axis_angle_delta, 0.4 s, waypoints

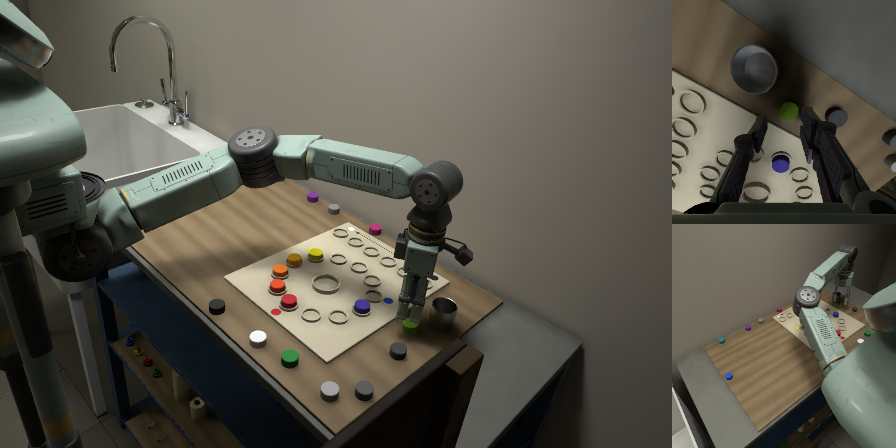R 649 -444 66, -1 0 -100, -86 -51 0, 42. Base. Camera -28 -850 678, 64 58 -51, 71 -70 9

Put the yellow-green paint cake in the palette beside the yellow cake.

position: 0.0 -0.8 -0.4; rotation: -0.77 -0.42 -0.47 0.5
base: 0.0 0.0 0.0
